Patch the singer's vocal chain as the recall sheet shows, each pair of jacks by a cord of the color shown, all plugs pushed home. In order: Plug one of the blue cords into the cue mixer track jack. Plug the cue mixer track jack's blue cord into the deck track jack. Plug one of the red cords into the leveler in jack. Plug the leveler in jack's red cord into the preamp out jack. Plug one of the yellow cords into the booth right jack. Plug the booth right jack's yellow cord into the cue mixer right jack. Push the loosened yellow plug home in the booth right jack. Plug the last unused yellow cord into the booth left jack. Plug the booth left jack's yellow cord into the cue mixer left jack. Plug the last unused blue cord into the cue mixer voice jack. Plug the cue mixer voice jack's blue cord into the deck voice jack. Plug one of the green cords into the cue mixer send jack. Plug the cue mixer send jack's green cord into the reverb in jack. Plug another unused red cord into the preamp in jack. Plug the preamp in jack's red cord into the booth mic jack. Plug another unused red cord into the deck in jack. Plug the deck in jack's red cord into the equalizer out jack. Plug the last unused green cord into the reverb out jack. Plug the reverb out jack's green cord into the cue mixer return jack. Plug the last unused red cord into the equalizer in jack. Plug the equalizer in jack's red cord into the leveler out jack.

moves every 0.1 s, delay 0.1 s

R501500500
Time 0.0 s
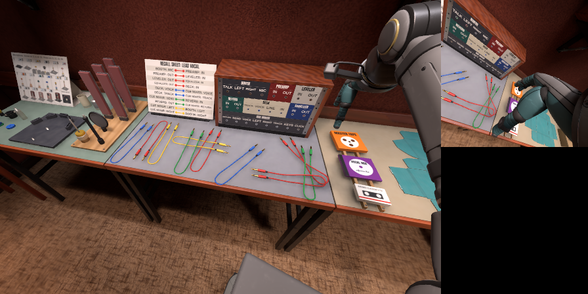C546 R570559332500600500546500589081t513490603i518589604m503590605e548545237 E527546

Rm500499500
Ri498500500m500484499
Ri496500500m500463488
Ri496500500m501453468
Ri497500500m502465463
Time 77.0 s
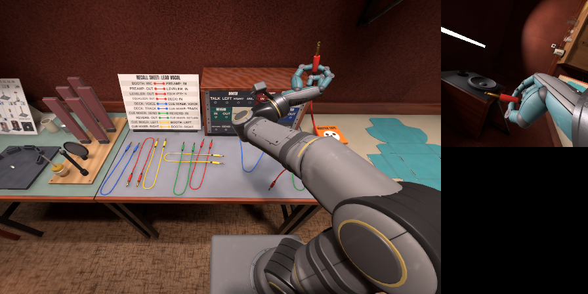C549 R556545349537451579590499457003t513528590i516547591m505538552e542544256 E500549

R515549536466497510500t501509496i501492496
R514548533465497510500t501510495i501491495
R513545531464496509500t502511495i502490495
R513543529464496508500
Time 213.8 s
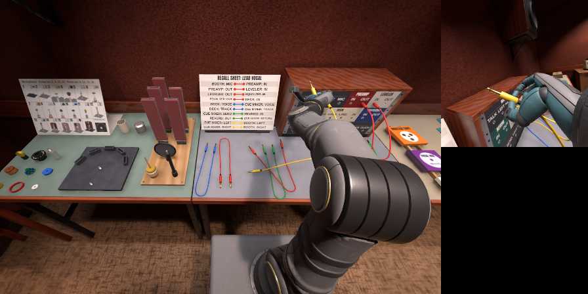C549 R584586383513545589595468503002t515528590i516547591m506538552e538546269 E500549

R540544522468516490500
R541546522469516492500
R541547523471514493500
R540547524475513495500
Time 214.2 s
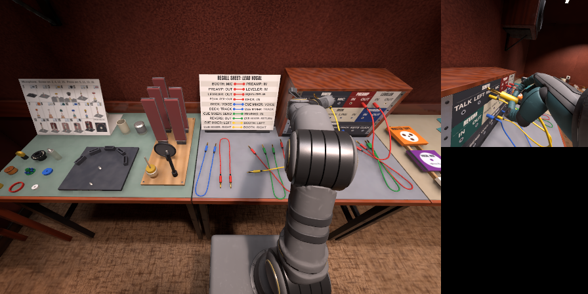C549 R598601389534570563590457499002t515528590i516547591m506538552e536553288 E500549

R535544525482509497500
R529538526489505498500
R519528525495502499500
R511517522
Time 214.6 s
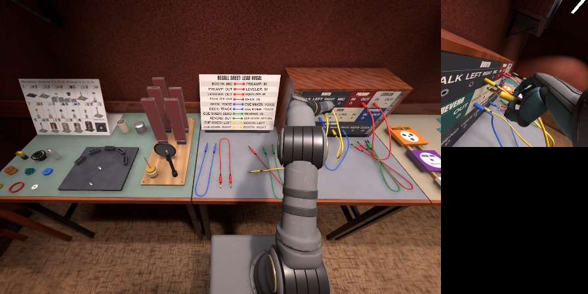C549 R610616396544580540588453498002t515528590i516547591m506538552e541568305 E500549

R505508517
R502503513
hold
Rt501507496i501493496
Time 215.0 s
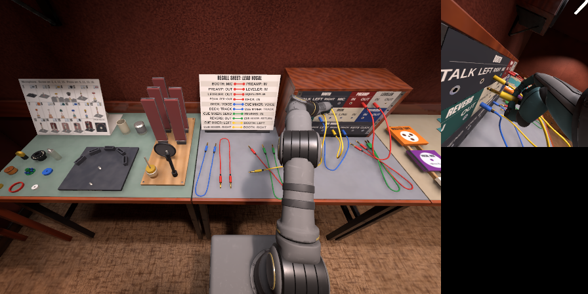C549 R613621402544581539588453499002t515528590i516547591m506538552e544576310 E500549

Rt501505498i500496498
R500499500
hold
hold
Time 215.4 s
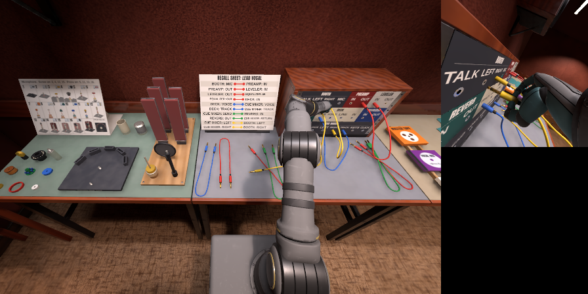C549 R613621403544581539588452499003t515528590i516548592m506538552e544577311 E500549

hold
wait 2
R500500501
hold
R500500502
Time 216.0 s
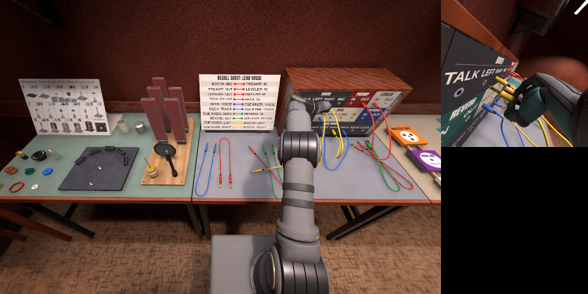C549 R613620403544581539588452499003t515528590i516548591m506538552e544577311 E500549

hold
hold
R501499500
hold
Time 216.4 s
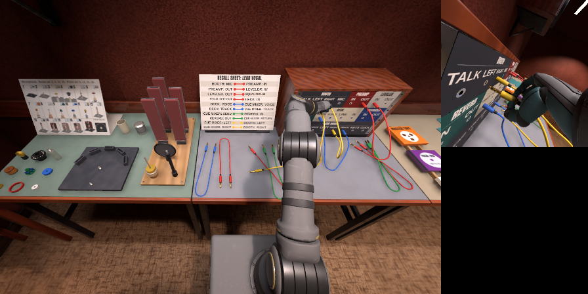C549 R613621404544581539588452499003t515528590i516548591m506538552e545577311 E500549

hold
hold
hold
R500499499
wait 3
R500500500501499500500
R499499500502497500500t500505498
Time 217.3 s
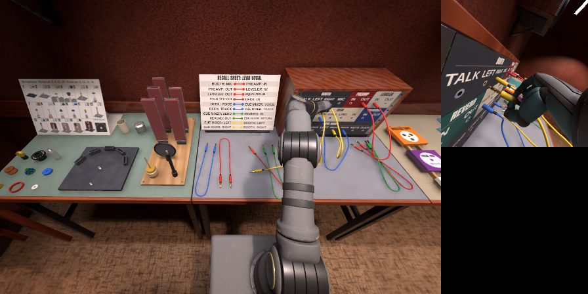C549 R613620404544581539588452499003t515528590i516548591m506538552e544577311 E500549

R499499500504496500500
R500499500504496500500
R500499502503497500500
R500499503
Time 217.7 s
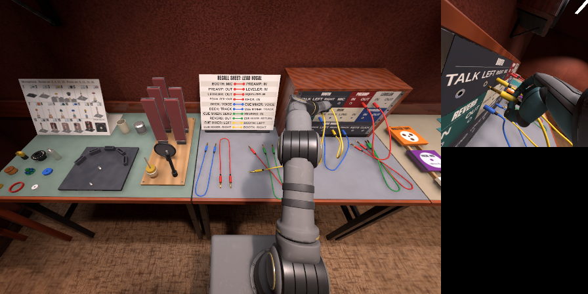C549 R613620404543579543588452500003t515528591i516548591m506538552e544575310 E500549

R500499505
R500500506
R500500506
R500499506
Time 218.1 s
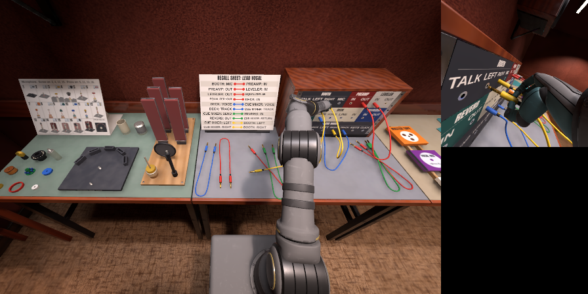C549 R613620405542579545588452501003t515528591i516548591m506538552e544576310 E500549

R501499504
R501499503501500500500
R501500501503499500500
R501499500505497500500
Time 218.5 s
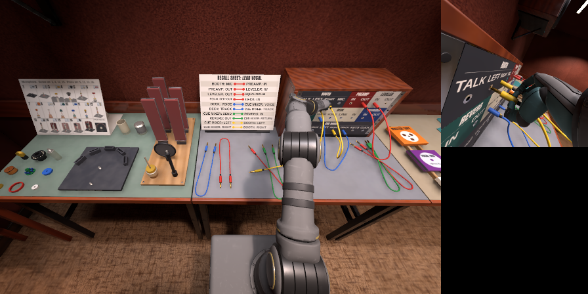C549 R613620407542579545588452501003t515528591i515548591m506538552e545578311 E500549

R500499499508496500500e490494497
R500500499510494500500
R500500500510495500500
R500500500508495500500
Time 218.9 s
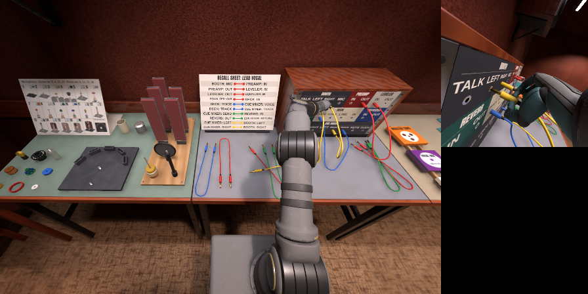C549 R613620407540575552588452501003t515528591i515548591m506538552e542576311 E500549

R501500500505497500500t499506497
hold
hold
hold
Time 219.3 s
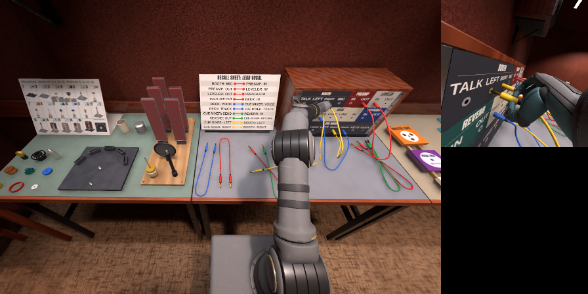C549 R613620407538571559588452501003t514528590i515548592m506538552e540575310 E500549

hold
Rt501508496i502493496m500500501
Rt501510495i502491495
R500499500
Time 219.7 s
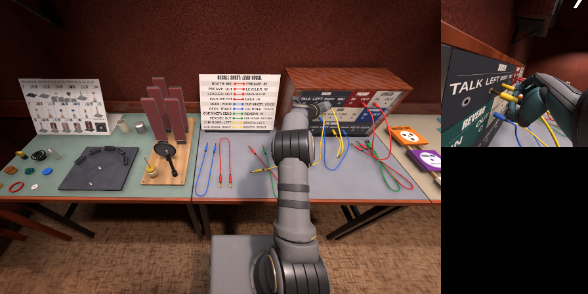C549 R613620407538571560588452501002t514528590i516548591m505538553e540575310 E500549

R499499502t501513493i501488493
R499499505t501515492i501486492
R499500508t502516490i502484490
R500500512t502518489i503482488
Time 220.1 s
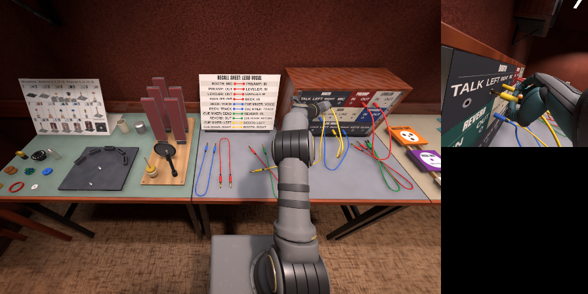C549 R613619408538571559588452501001t514529590i516548592m505538553e540575310 E500549

R500500515t503519487i504481486
R499500519t503520487i504480485
R498500521
R498501523t506519489i504481487
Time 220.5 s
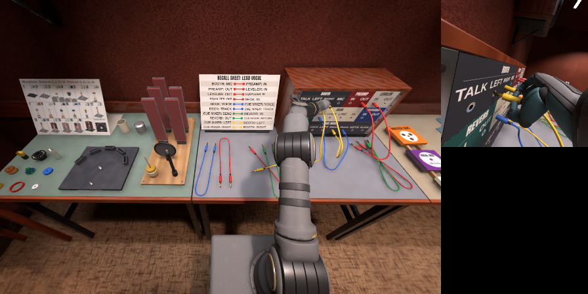C549 R613619412539571559588452500000t509530588i515548591m505538553e543579314 E500549

R498501523
R498501522
R499501518
R499501513
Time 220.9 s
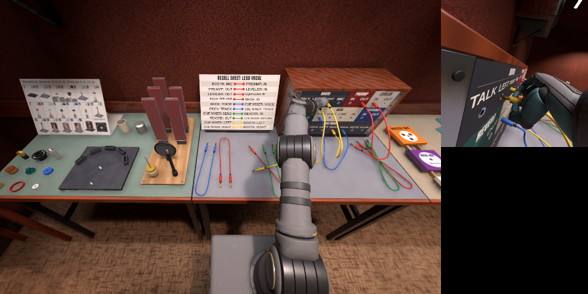C549 R613619416539571559588452500001t508530588i515547591m506538552e545583315 E500549

hold
hold
hold
Rt507515493i503485490
Rt503505498i501494497
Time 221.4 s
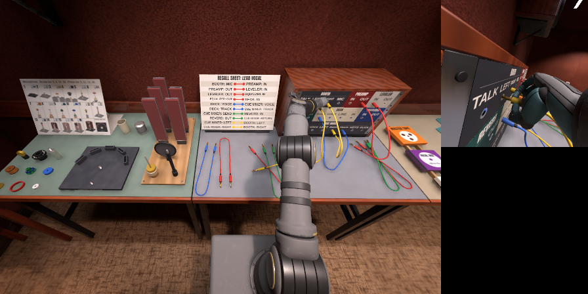C549 R613619416539571559588452500001t507529588i516547591m506538552e546584316 E500549

Rt500499500i500501500
Rt501498500
Rt501497500i500503500
Rt500497500i500503500m500500499
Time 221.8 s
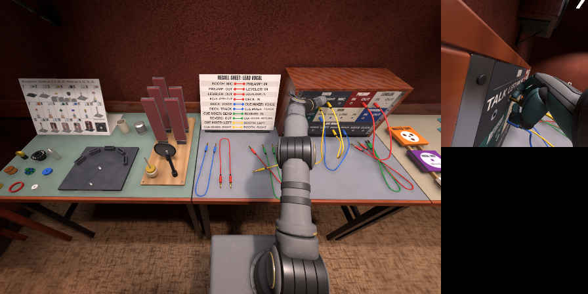C549 R613620417538571560588452501003t507528587i516548591m506538553e546585314 E500549

Rt500494501i499507500m500500501
Rt504492503i499508500m500499505
Rt505495503
Rt505499502i499503501m500500505
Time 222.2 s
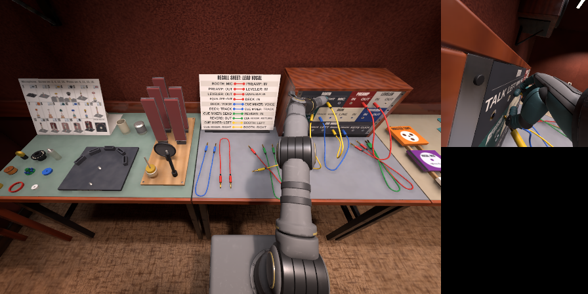C549 R613620417538571560588452501013t509521589i515555591m506537556e546585315 E500549

Rt503501501m500500505
hold
Rt502501500m500500503
hold
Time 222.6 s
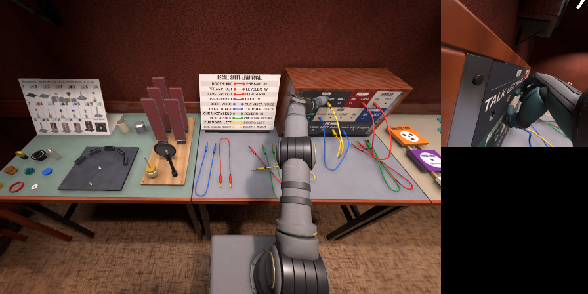C549 R613620417538571559588452501014t513521591i514557592m506537561e546585315 E500549

hold
R499498500
R498496499
R496493497
R495490493
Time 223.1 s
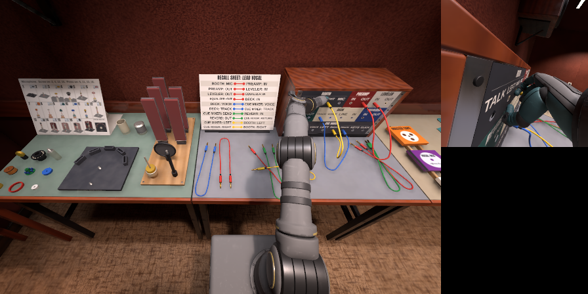C549 R612619417538571560588452501014t514521591i514557592m506537562e546585314 E500549

R495490486501501500500
R496492478
R498497472
R500500470
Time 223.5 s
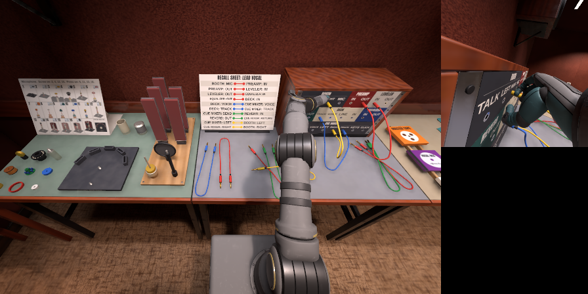C549 R611616414538570560588452500014t514521591i514557592m506537562e543579312 E500549

R501501474500501500500
R501501480
R500501487
R500501491e493495497
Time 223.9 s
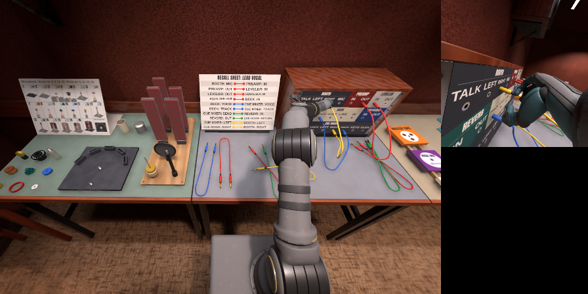C549 R611616405539570560588452499014t514521591i514557592m506537562e539572308 E500549

hold
R501500497
R501500498
hold
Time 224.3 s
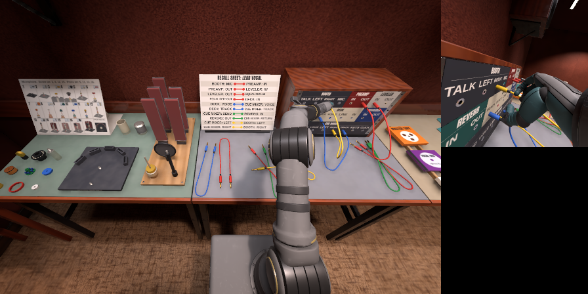C549 R611617403539570560588452499014t514521591i514557592m506537562e537571307 E500549

hold
hold
R498505499500501501500
R496512498500502503500
R492524495501503506500
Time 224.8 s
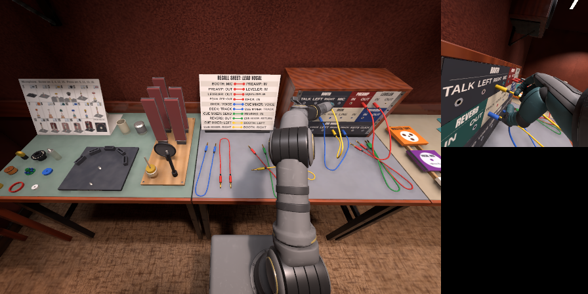C549 R611617402539570560588452499014t514521591i514557592m506537562e537570307 E500549

R488533493501505509500
R485542491502507513500
R483547491502509516500
R484549490503510518500
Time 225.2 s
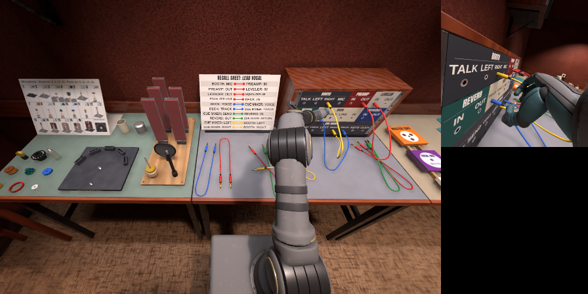C549 R607626401536573559591460494014t514521591i514557592m506537562e536572308 E500549

R484549490503511519500
R484549491504511519500
R485550493504511518500
R487553497505510517500e504520511
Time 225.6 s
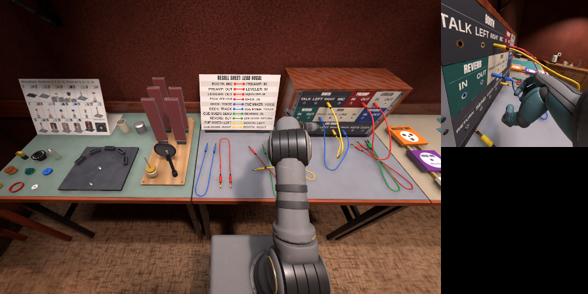C549 R602643397527577558596480482014t514521591i514557592m506537562e538575310 E500549

R490553501505509515500e505526514
R494546505504506511500e505527513
R498536507502504507500
R501524507
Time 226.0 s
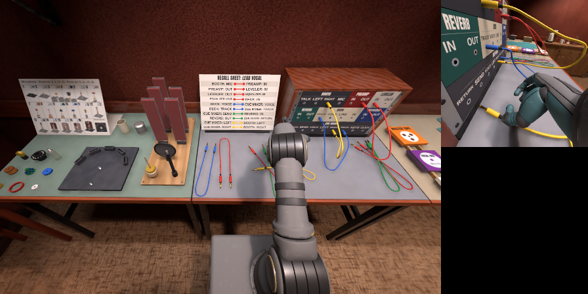C549 R597660397520578560596498471014t514521591i514557592m506537562e539582314 E500549

R502515506
R501509504
R501505502
R501502501
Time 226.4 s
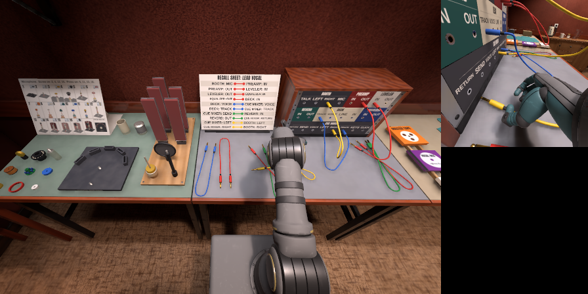C549 R598666399519578560595500470014t514521591i514557592m506537562e541588316 E500549

hold
hold
R502502503
R503504506
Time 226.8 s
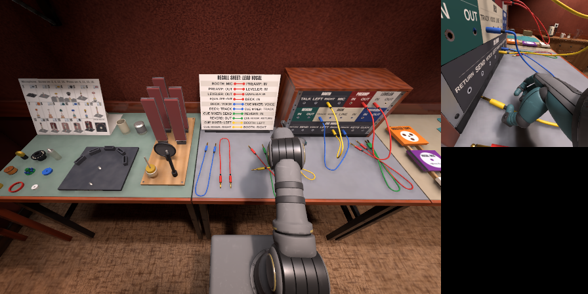C549 R598667400519578560595500470014t514521591i514557592m506537562e541588316 E500549

R504509512500502500500
R505511516
R505516516501503499500
R505517514
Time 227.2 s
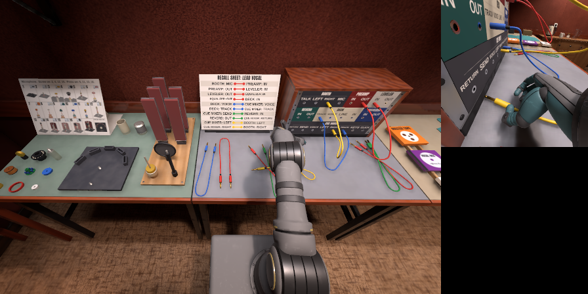C549 R599670404520578559595500468014t514521591i514557592m506537562e543593318 E500549

R503516509
R502513506
R501509502500500500500
R500506501
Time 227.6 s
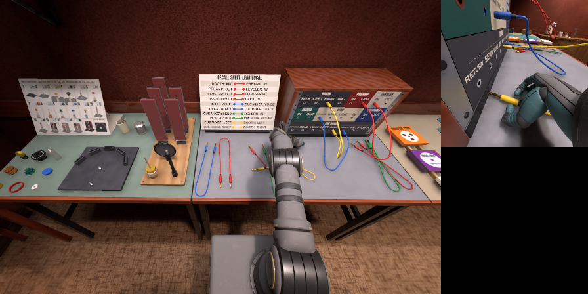C549 R600675407521577560594500467014t514521591i514557592m506537562e546602319 E500549

hold
hold
Ri500501500
hold
Rm499500501
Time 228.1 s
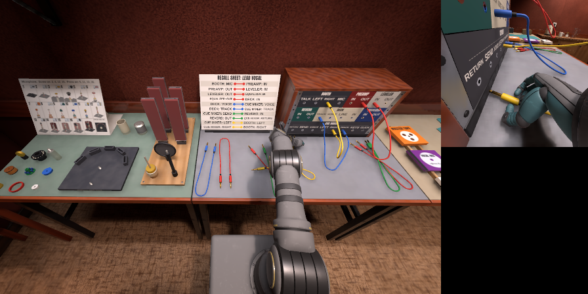C549 R600675407521577560594500467013t515521590i514557591m506537562e546604320 E500549

Rt499499500
hold
hold
Rt500504501i500496501
hold
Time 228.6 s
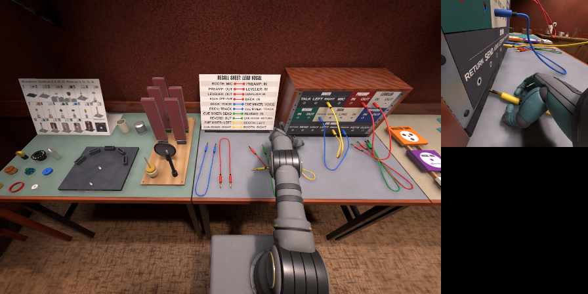C549 R600675407521577560594500467014t515521590i514558591m505537562e546604320 E500549

Rt500504500i500495500
Ri500495500
Rt499502500i500495500
Rt499502500i500495500
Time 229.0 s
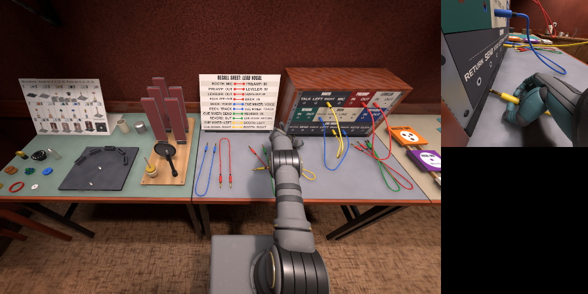C549 R600675407521577560594500467007t515525590i515553592m505536562e546604320 E500549

Rt500503500i501495500
Rt499498500i500495500
Rt499499500i500499500m501500500
Rt500504498i501496498m501500499
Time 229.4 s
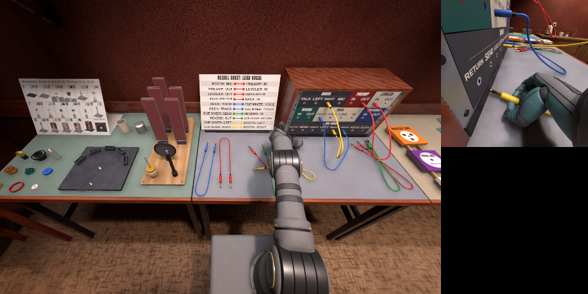C549 R600675407521577560594500467004t515526591i515549592m505536562e546604320 E500549

Rt501509496i502492495m500500497
Rt501511495i502490494
Rm500500497
R501501500
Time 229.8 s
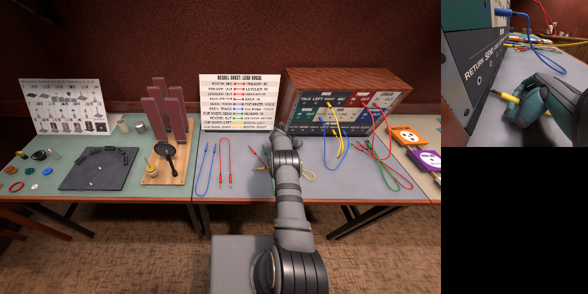C549 R600676407521577560594500467002t516527589i516547590m505537560e546604319 E500549

Rt500510496m500500497
Ri501491496
Rm500500497
hold
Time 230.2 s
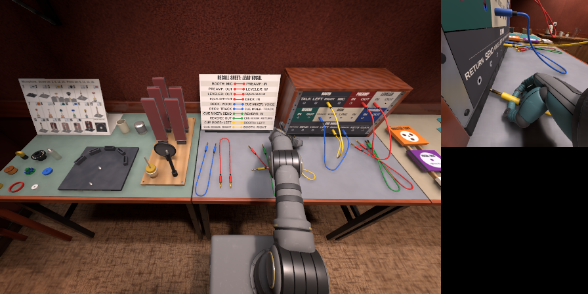C549 R600676407521577560594500467002t515527590i516547591m505537557e546604319 E500549

hold
Rt501511496i502491495m500500498
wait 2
R500499497m500501499
R498496494
R496490489
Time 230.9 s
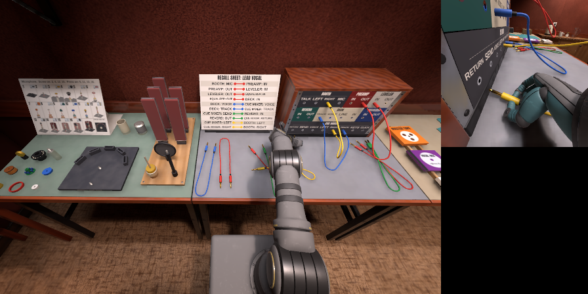C549 R600676407521577560594500467002t515528590i516547591m505537554e546604319 E500549

R495482484499500499500t500509496i501492496m500500499
R496469480496498497500t500506498i501495498
R498457477493496494500t500504498i501496498e483452487
R502446477490493490500t501505497i501495497
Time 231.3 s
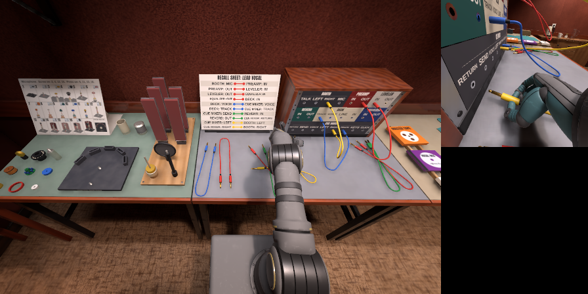C549 R599671402522578559594499467003t515528590i515547592m505538553e543595318 E500549

R505441479488492488500t501507497i501494496
R508440482486491486500t501508496i501493496
R509441485486491485500t501509496i501492496
R510441488486491484500t502510495i502491495
